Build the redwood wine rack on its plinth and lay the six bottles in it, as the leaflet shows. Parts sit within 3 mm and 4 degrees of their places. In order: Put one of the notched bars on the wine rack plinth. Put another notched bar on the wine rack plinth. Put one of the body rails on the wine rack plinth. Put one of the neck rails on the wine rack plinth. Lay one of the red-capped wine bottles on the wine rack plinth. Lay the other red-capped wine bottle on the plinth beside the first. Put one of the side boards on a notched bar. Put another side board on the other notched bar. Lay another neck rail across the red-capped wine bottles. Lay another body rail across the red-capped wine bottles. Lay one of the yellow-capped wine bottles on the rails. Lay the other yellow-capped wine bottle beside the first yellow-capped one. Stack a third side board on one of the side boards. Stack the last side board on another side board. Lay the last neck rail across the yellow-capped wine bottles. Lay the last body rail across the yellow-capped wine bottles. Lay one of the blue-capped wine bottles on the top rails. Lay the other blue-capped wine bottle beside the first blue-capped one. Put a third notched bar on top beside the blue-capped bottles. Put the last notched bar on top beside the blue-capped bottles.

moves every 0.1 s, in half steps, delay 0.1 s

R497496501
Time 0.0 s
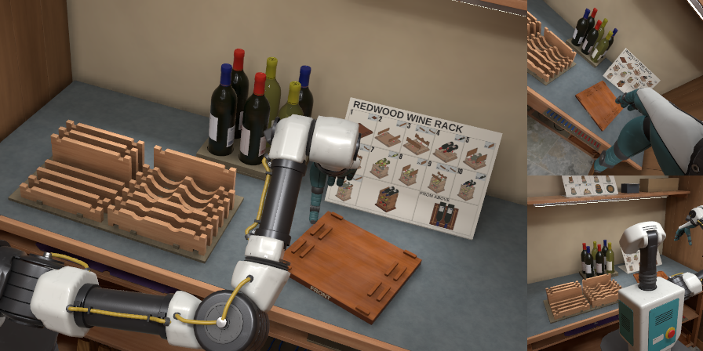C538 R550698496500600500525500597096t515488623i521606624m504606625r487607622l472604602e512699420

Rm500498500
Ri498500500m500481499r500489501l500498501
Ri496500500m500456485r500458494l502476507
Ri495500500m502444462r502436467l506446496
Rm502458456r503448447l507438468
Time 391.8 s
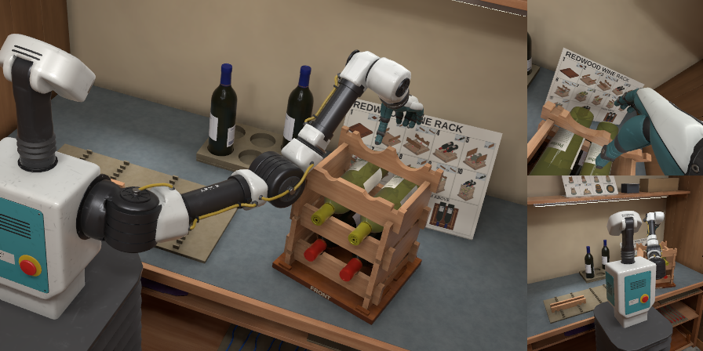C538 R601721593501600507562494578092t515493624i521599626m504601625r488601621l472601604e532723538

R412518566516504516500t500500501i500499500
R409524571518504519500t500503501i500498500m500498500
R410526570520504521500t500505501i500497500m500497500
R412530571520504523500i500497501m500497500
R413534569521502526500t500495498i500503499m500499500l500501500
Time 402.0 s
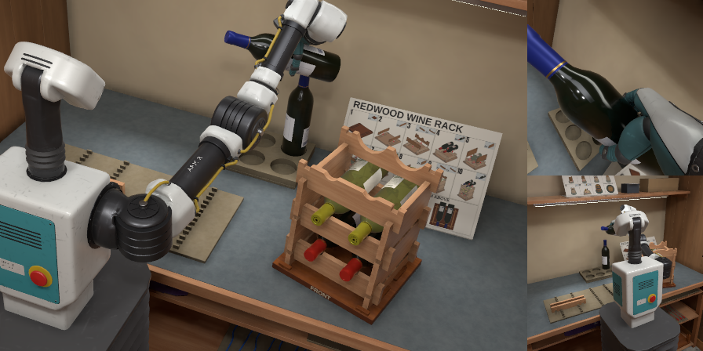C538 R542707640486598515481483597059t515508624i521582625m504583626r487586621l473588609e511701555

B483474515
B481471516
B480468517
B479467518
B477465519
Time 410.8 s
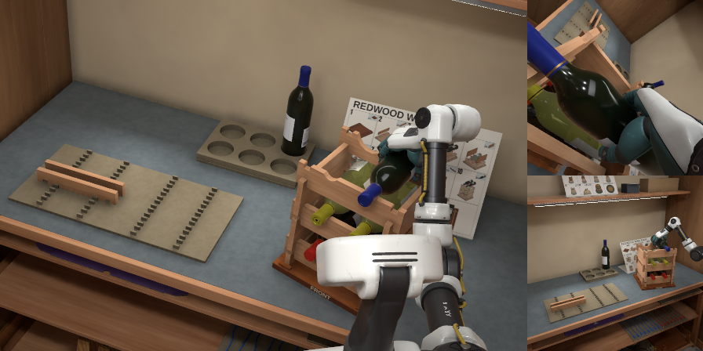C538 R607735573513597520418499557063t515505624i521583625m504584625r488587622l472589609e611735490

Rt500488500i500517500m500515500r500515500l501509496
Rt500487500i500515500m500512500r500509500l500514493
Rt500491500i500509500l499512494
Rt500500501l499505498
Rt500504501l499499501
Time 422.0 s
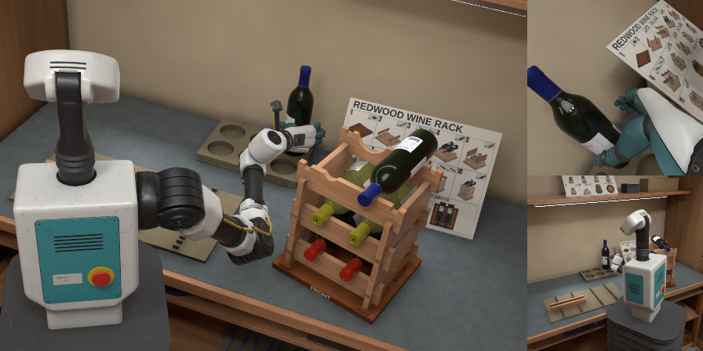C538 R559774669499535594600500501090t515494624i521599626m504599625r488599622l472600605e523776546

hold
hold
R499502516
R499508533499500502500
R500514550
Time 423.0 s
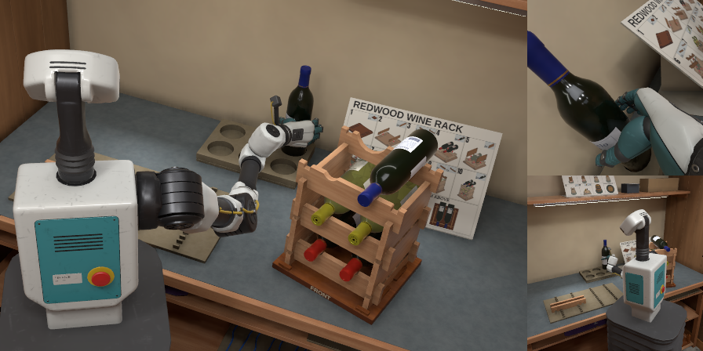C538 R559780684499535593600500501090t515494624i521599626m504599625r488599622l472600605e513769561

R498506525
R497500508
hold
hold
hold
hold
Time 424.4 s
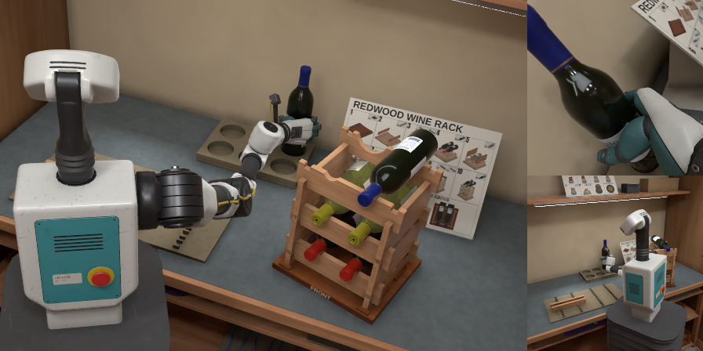C538 R559781689499536593600500501079t515500624i521595626m504594625r488595622l472595607e510763569

Rt500505500i500496500m500495500r499496500l500496502
Rt500505500i500496500m500495500r500496500l500496501
Rt500505500i500496500m500495500r500495500l500495501
R498494496t500500501i500496500m500495500r500495500l500494500
Rt500499500i500496500m499500500r500501500l500499500
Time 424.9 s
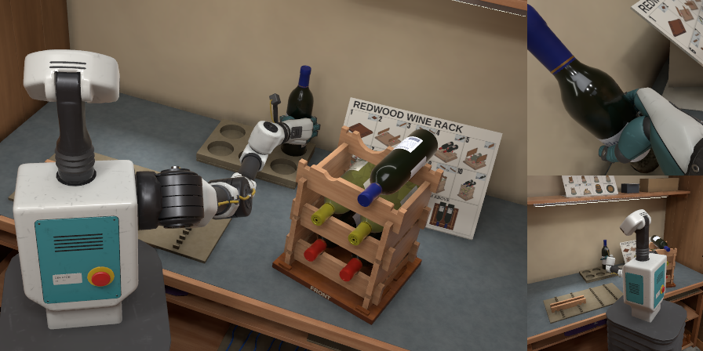C538 R559781689499536593600500501067t515506624i521588626m504587625r487590622l472589609e510763569

Ri500496500
Rt500499500i500496500
Rt500501500i501500500m500499500l500498501
Rt501516500i500493500m500495500r500498500
Rt502533497i500486499m501491499r500496500
Rt503543492i499480497m501488498r500495500l501498501
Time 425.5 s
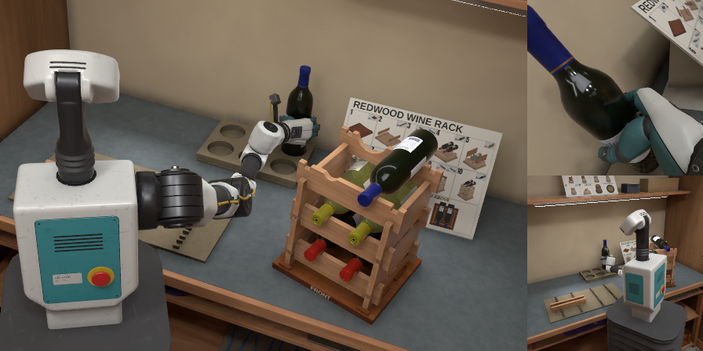C538 R558781689499536593600500501064t515506624i521584626m504586626r487590622l472588609e510763569

Rt503539493i499480497r500495500l501497501
Rt502540491i499478496m500485497r500494500
Ri499478497l500498501
hold
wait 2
R499486494
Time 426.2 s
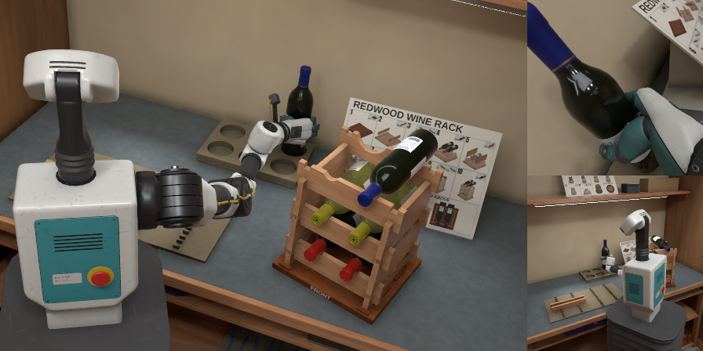C538 R558781689500536593600500500060t516508624i521582625m504584625r487588622l472588610e510763569

R499476494
R498456496
R497434498l502499500
R491418496502496497500
R482416488498492492500
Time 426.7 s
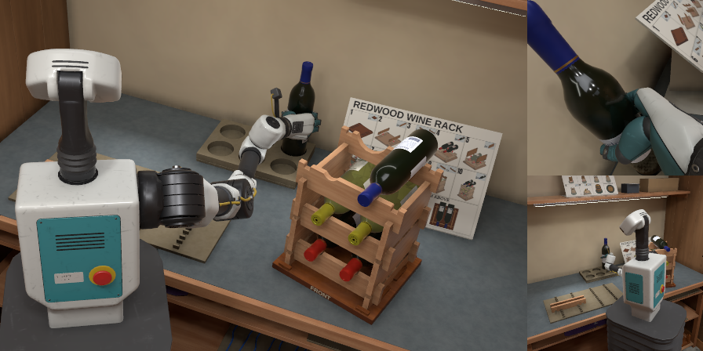C538 R559775690499535594600501500060t514509624i520582625m503584625r487588622l471588609e510764568

R472420481497486483500
R461418479497480476500
R455418477496476471500
R449416475492474468500
R447416474493472467500
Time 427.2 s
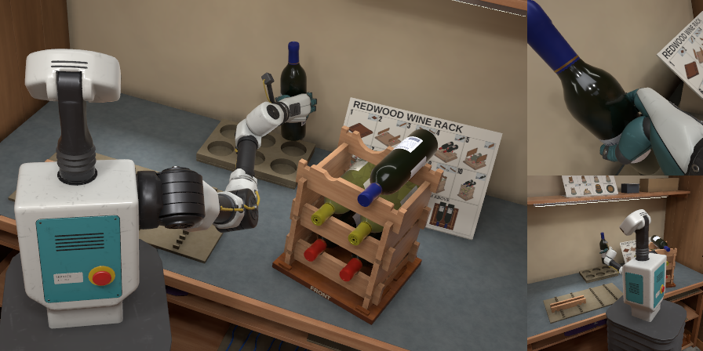C538 R551759686493539592598485514060t514508624i520582625m503584625r487588622l472588609e514767563

R447418474493472467500
R447416474493472467500
R446414473491472467500
R444410472491472467500
R445408470491472467500
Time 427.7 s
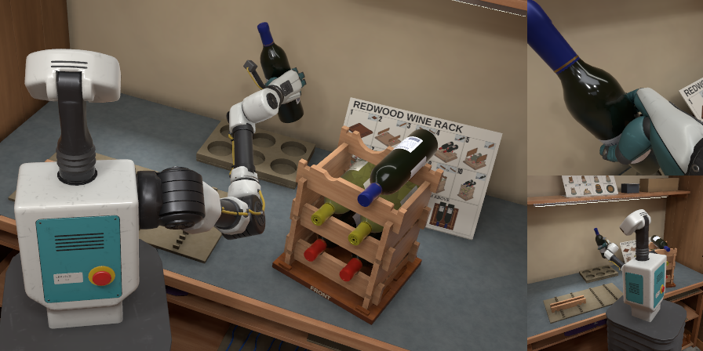C538 R539743681484547587585462537060t514508624i520581625m503584625r487588622l472588610e518769559

R445402468491474467500
R445398468489474466500
R443396466488474468500
R443394466486474467500
R444394465486474467500t504541492i501480498m501488498r501495500l501501500
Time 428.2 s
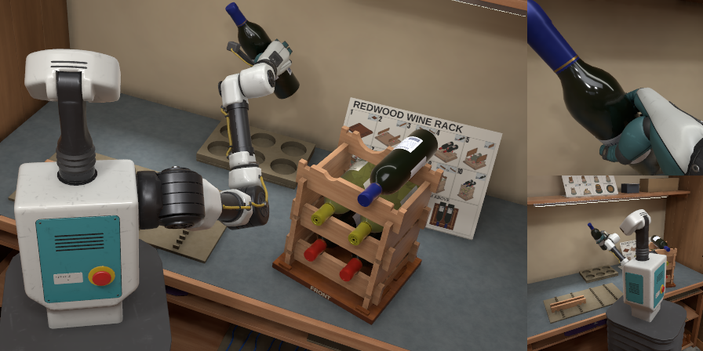C538 R526722674480559578562446556060t515508624i520581625m503584625r487588622l472588610e519764563

R446396466487476469500
R454408469489480473500
R462424474492484480500
R478452483
R489474491498496496500
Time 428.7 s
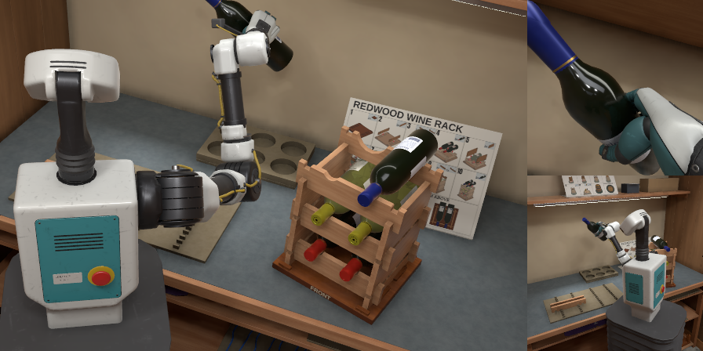C538 R516704668482569570540440570060t515508624i521581625m504584626r487588622l473588609e514754573

hold
hold
hold
B498500500
R497488493499500497500 B492498500
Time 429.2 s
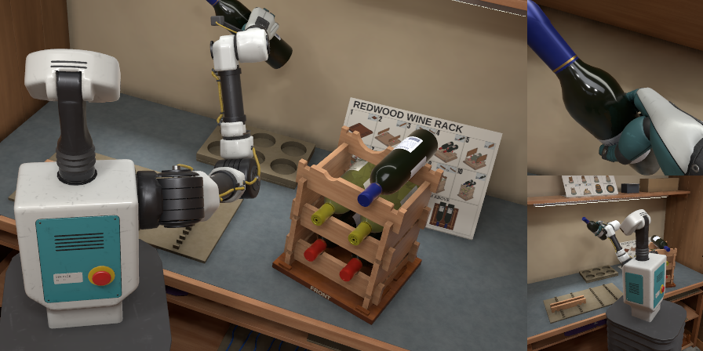C538 R516703668482570569539440570060t515508624i521581625m504584626r487588622l473588609e513752574

B483495501
B472492501
R506486484500500500500 B463490501
B455487500
B448485501
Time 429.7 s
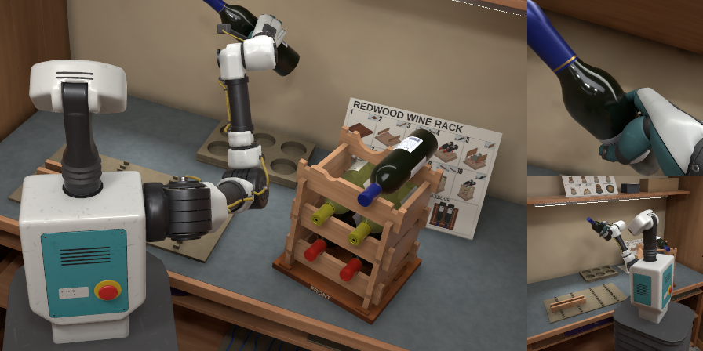C538 R521703656482570569538440570060t515508624i521581625m504584626r487587622l473588609e519752564

B443484501
B440484501
B438483501
B438482501
Rt502542491i500480497m500487497 B439482501
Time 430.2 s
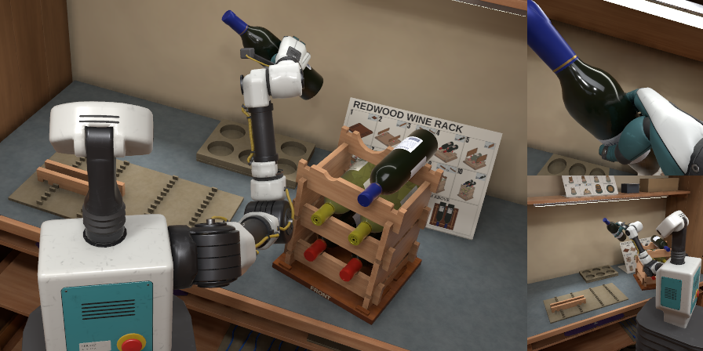C538 R535703628482570569538440571060t515508624i521581625m504584626r487587622l473588609e532752537

B441483501
B446485501
B452487501
B459489501
B467491501
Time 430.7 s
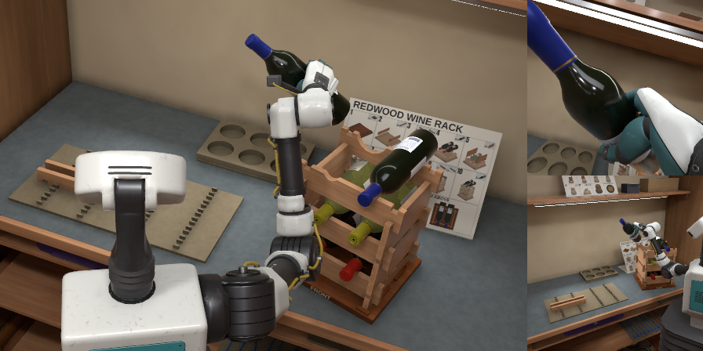C538 R548703602481570569538440571060t515508624i521581625m504584626r487588622l473589609e545752511

B477493501
B486496500
hold
hold
hold
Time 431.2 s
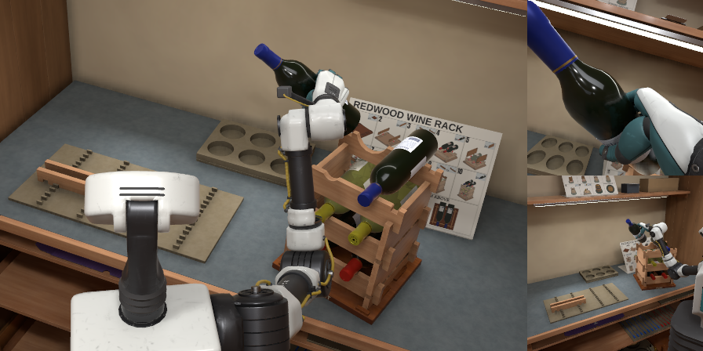C538 R552703594481570569538440571060t515508624i521581625m504584626r487588622l473589609e550752501

hold
R501486488
hold
hold
hold
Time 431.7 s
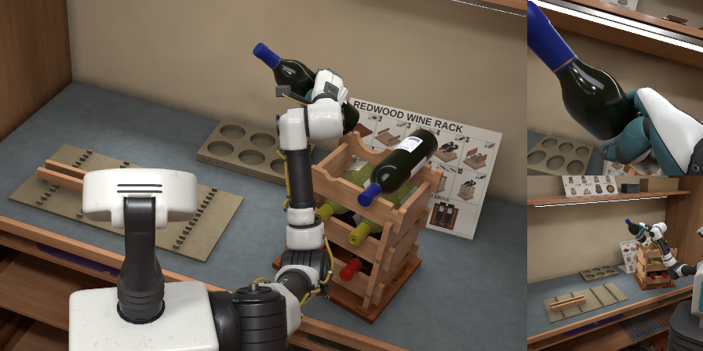C538 R552703594481570569538440571060t515508624i521581625m504584626r487588622l473589609e551752501

hold
hold
hold
R503490492498496496500
R508494491497492491500
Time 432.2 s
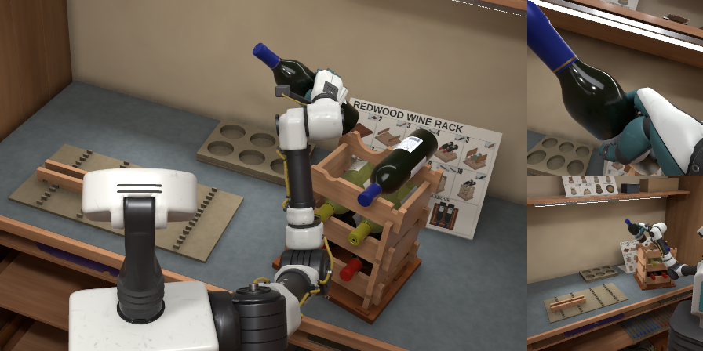C538 R552703594481570569538440571060t515508624i521581625m504584626r487588622l473589609e551752501

R516496491494486484500
R523500491492482480500
R528500490490476476500
R531502490487472472500
R532502488487472469500
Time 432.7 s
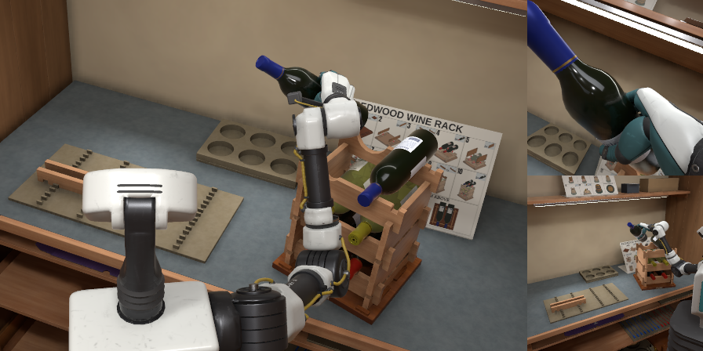C538 R557705593482576562518441578060t515508624i521581625m504584626r487588622l473589609e559749498

R532502488488472471500
R531504490488470471500
R531504490488470471500
R531504490487470469500
R534502489490472469500
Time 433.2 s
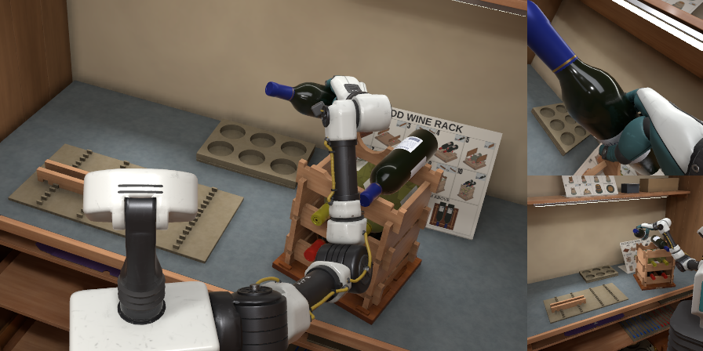C538 R565709592488585551485448584060t516508624i521581625m504584626r488588622l473589609e568742496

R531504490488472471500
R532504488488472471500
R529504488487470469500
R529504488487470469500
R529504488488472471500
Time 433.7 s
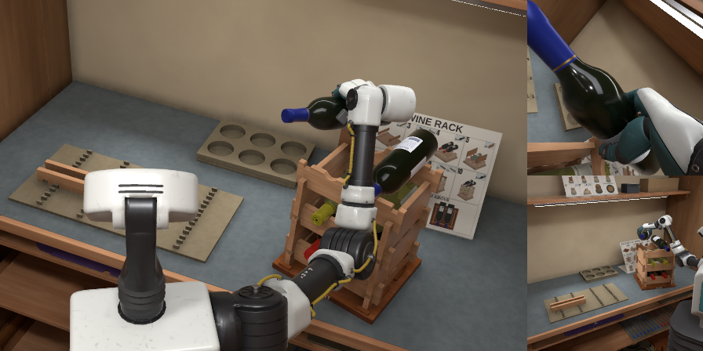C538 R574713590499591541454463581060t516508624i521581625m504584626r488587622l473589609e569734498

R529504488488472471500
R529504488490472469500
R528504487490470469500
R528504487488472471500
R525502488490474472500
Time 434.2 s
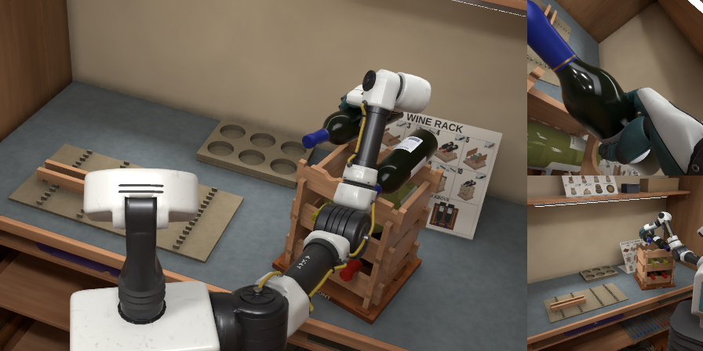C538 R582717589513593534430484569060t517508624i521581625m504584626r488588622l473589609e565724503

R519500489490478476500t500541492r501495499
R515496488493482481500
R507494490496488488500
hold
hold
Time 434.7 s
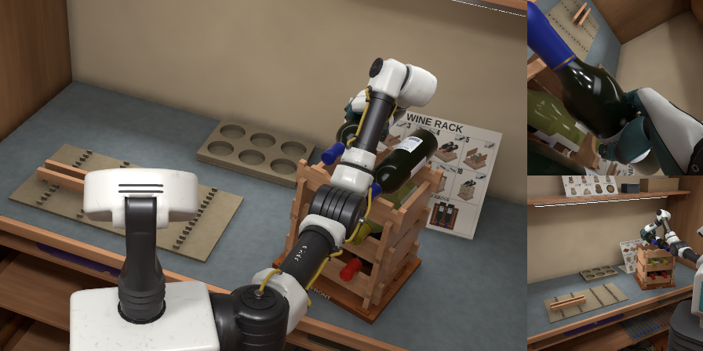C538 R588720588522593531419500558060t517508624i522582625m504584626r488588621l473589609e561715506

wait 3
R494488491
R495488489t499541492i499479497
hold
hold
R496490492
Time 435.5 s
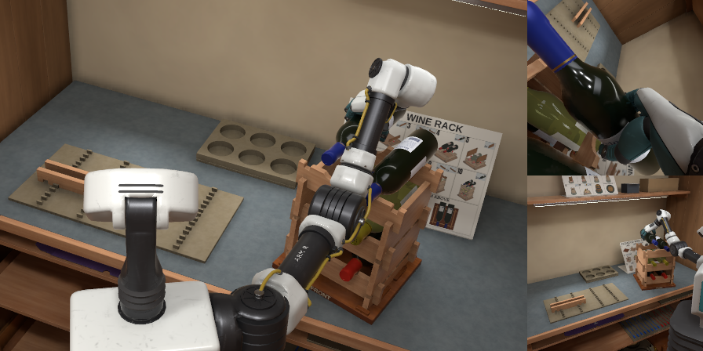C538 R588720588523592531419501558060t516508624i521582625m504584626r488588621l473589609e561716506

hold
R494492494
R494504494501500503500
R493518496
R496530495
R496532495499500502500
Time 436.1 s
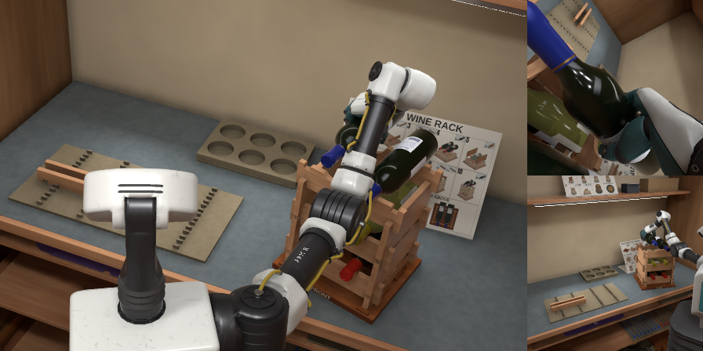C538 R587722588521593531419500558060t516508624i521582625m504584626r488588621l473589609e562718505

R496530492
R496528492
R496522492t498541491
R496518492
R496512492
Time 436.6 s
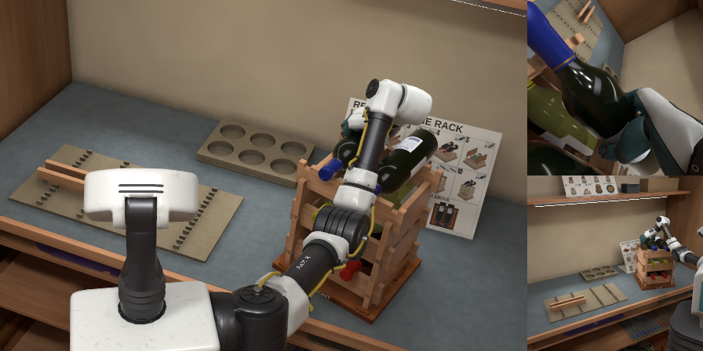C538 R587732588521593530418499558060t516508624i521582625m504584626r488588621l473589609e565726503

R497508493
R497500493
hold
hold
hold
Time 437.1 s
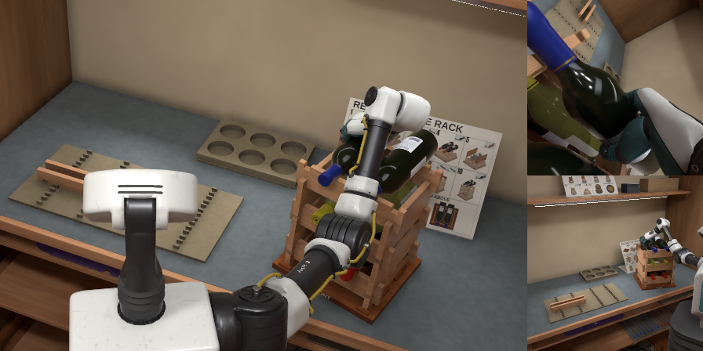C538 R587735588521593531419499558060t515508624i521582625m504584626r488588621l473589609e566729501

R497504498t500521498i500489499m500493498r500497500
Rt501500500i500499500m500499500r500499500
Rt500498500i500502500m500502500r500502500l500502499
Rt500497500i500504500m500504500r500505500l500504499
Rt500492500i500511500m500511500r500509500l500509496
Rt500487500i500516500m500512500r500512500l499510496
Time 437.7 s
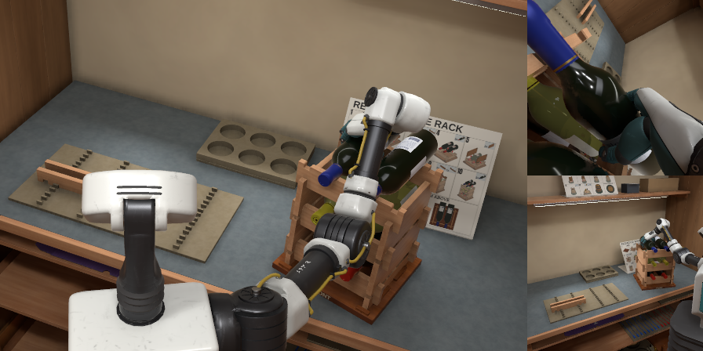C538 R587736588520593530419499558066t515505624i521584625m504586625r488590621l473591609e566729502

Rt500488500i500511500r500505500l499506498
Rl500501500
Rt501500500
Rt501503501l500499500
Rt501504501
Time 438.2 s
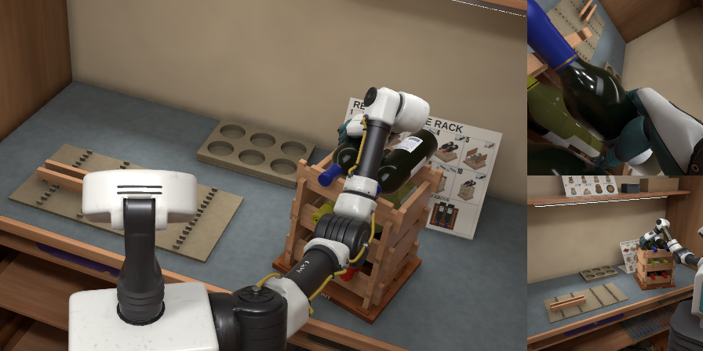C538 R587736588521593530418499558092t515491624i521598625m504598625r488599621l472598606e566729502

Rt500504501
hold
Rt500504500
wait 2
R498470496
R498442496
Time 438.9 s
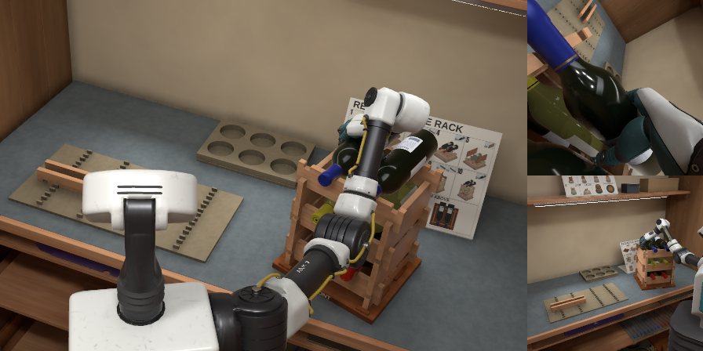C538 R587736588521593530418499558086t515497624i521598625m504598625r488599621l473595607e566729502

R496414495
R496406495t500499500
R499408494501500498500
R496424495
R496452495t500499500
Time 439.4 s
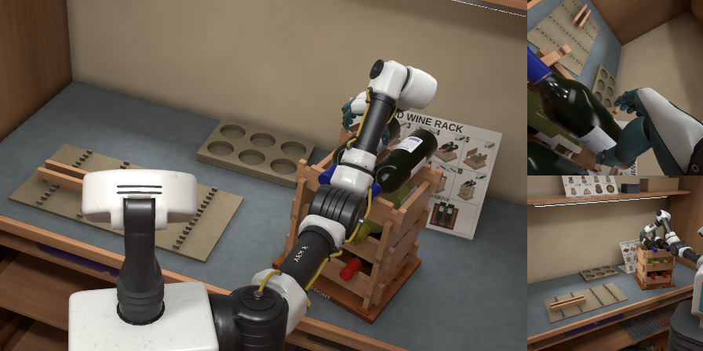C538 R587719588521593530418499558086t515497624i521598625m504598625r488598621l473595607e560713506

hold
R501494496
hold
hold
hold
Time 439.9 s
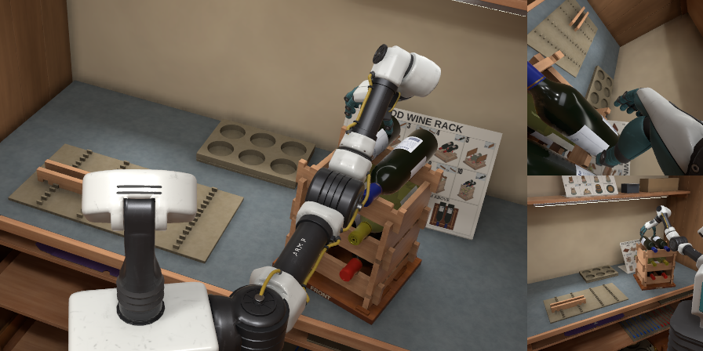C538 R587713588521593530418499558087t515495624i521598625m504598625r488598621l473595607e559706507

hold
hold
R497498498
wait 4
Rt500499500i499501500m500494499r500498500
Rt500497500i497504500m500472492r499482498l500498501
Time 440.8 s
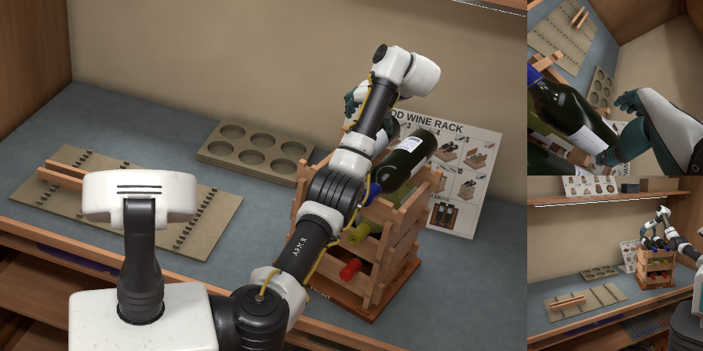C538 R587713588521593531418499558087t515495624i521598625m504598625r488598621l473595607e558706507

Rt500494499i495506499m501452471r500453483l503467500
Rt500494499i495506499m502455455r502446458l507445480
Rr503464451l506451457
Rm500492479r502487466l503477455
Rt500499500m501498493l500498474
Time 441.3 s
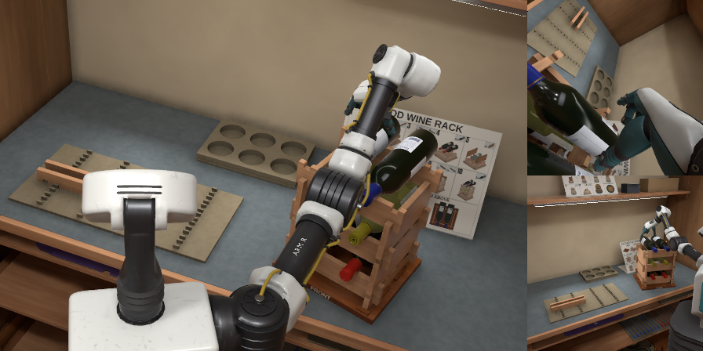C538 R587713588521593531418499558071t515488623i515605624m505544581r490541576l479538578e558706507

Rm501500495l499503491
R496496495t500505501i500494501r500500496l500501496
R486492500501504503500t500513501i500488501
R471486507501508506500t500514501i500488500
R452482518502514508500t500511500i500493499
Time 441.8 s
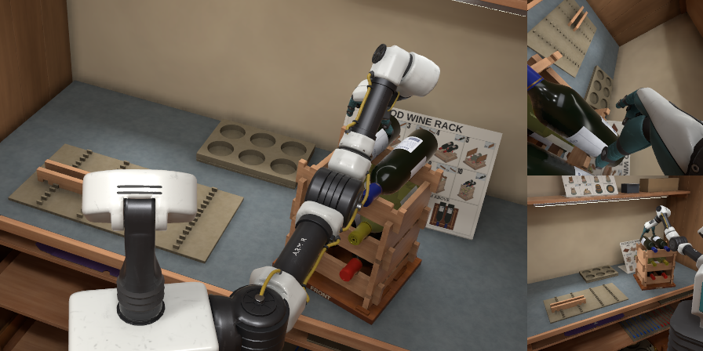C538 R586713589521593530419499559059t515495624i515594627m506544575r490540567l478539560e558706507

R436480524501520513500t500506500i500491499r500500499
R422490530500526517500t500502499i500487500
R413500533501528520500t500503498i500487500
R413516533501528520500t500510499i500488500
R419524530501526520500t500511500i500488500
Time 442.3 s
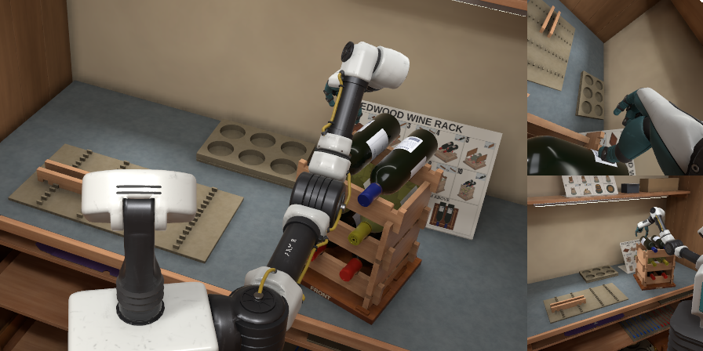C538 R570712596514595527432489573040t515506624i515578625m506544575r490540566l478539560e551712510

R431528524499522519500t500512500i500489500
R447524518500516514500t500511500i500496500
R468514508500510507500t500510500i500496500
R484504502501504503500t500510500
Rt501506499i501490498m500500499r500500499l501500499
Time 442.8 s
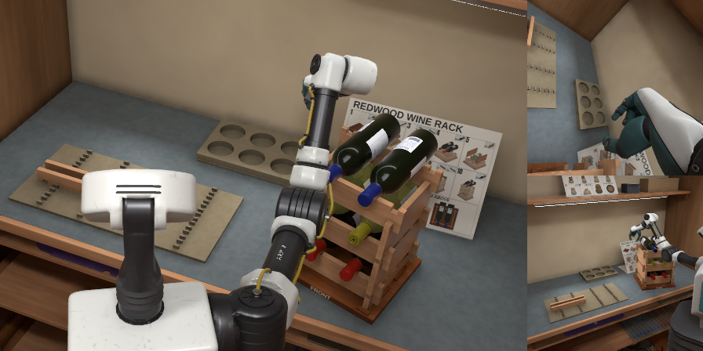C538 R557718601507596525445483582018t515523624i515567625m506544574r490540566l478539560e545722512

Rt500503500i500499500m499500500r500501500l501500500
Rt501508498i501492498m500500499r500500499l500500499
Rt502519494i503484494m500500497r500500497l500500498
Rt500503500i500498500m500499500r500499500l500500499
R499496497t499494502i498510502m500500501r500500501l500500501
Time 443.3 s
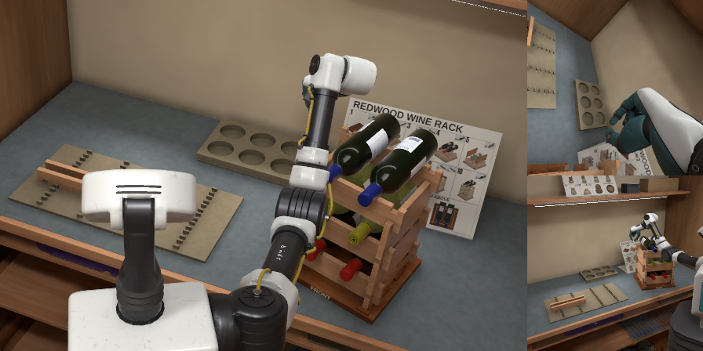C538 R557718601507596526445482582000t516538621i518552621m506544572r490540564l479539558e545722512

hold
hold
hold
hold
B504505502
B510514505
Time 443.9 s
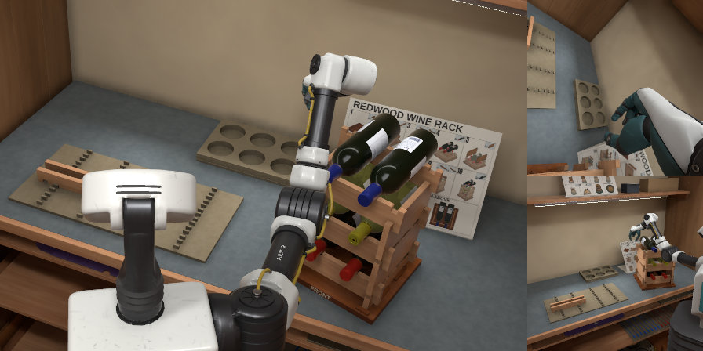C538 R557718601507596526445482582011t515528624i515565625m506544574r490540566l478539560e545722512

R493496500 B517525508
B524535512
B530544515
B534550517
B536553518
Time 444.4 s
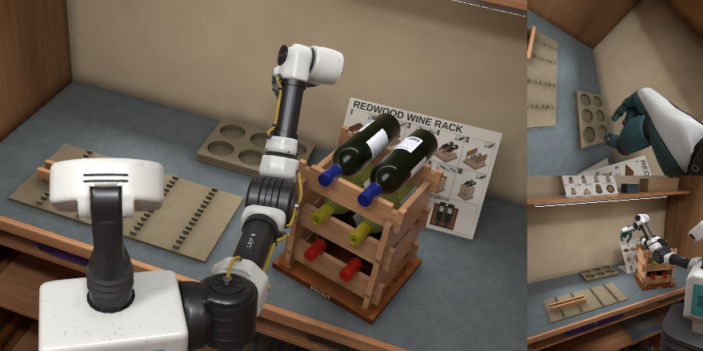C538 R535717610506596526442482580011t515528624i515565625m506544574r490540566l478539560e525722521

B538555519
B538555519
B535552518
B532548517
B528541515
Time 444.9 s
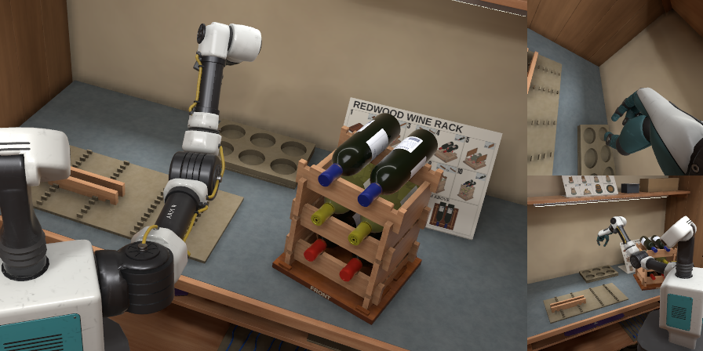C538 R490718626504596526437482576011t515528624i515565625m506544574r490540566l478539560e487722536

B523533512
B516523508
B508512504
hold
hold
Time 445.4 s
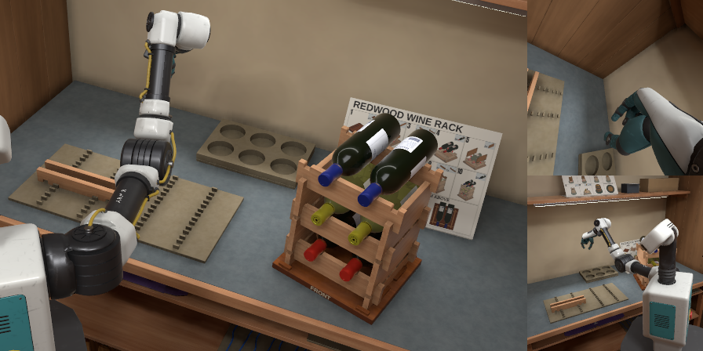C538 R464718634504596526434483573011t515528624i515565625m506544574r490540566l478539560e466722543

hold
hold
hold
hold
hold
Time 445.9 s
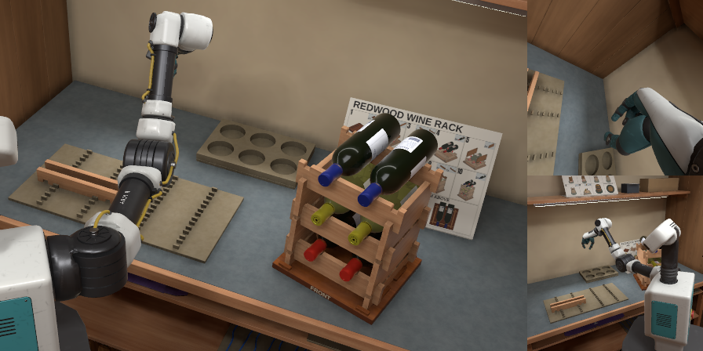C538 R465718633503596526434482573011t515528624i515565625m506544574r490540566l478539560e466722543

hold
hold
hold
hold
R488508497501504503500
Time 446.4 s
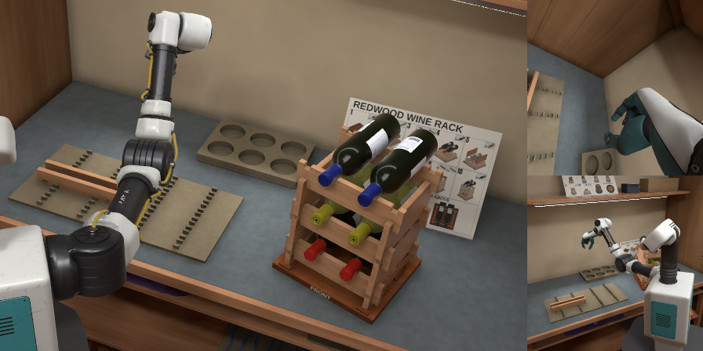C538 R465718633503596526434482573011t515528624i515565625m506544574r490540566l478539560e466722543

R479522495498510506500
R465544495498516511500
R456558494497522515500
R445574492498526518500
R437582489495530521500
